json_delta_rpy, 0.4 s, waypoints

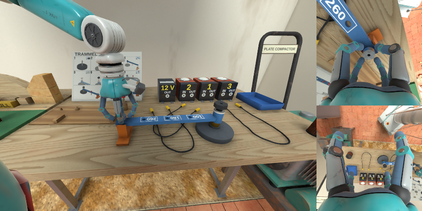R 422 -268 416, 0 0 -100, 0 100 0, 126, tips 0 -73 123, 72 0 123, 0 72 123, -72 0 123. L 311 318 89, 0 0 -100, -61 -79 0, 38, tips 0 26 123, 26 0 123, 0 -25 123, -26 0 123. Base. Head 36 28. Camera 150 54 278, 71 52 -47, 59 -81 0

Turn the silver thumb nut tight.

{"right": {"position": {"x": 0.2, "y": -0.4, "z": -0.5}}, "left": {"position": {"x": 0.7, "y": 0.0, "z": -0.2}, "rotation": {"roll": -0.4, "pitch": -0.4, "yaw": 49.7}, "thumb": {"thumb_x": 0.0, "thumb_y": 0.1, "thumb_z": 0.0}, "index": {"index_x": 0.1, "index_y": 0.0, "index_z": 0.0}, "middle": {"middle_x": 0.0, "middle_y": -1.0, "middle_z": -0.1}, "ring": {"ring_x": 0.4, "ring_y": 0.0, "ring_z": -0.1}}}
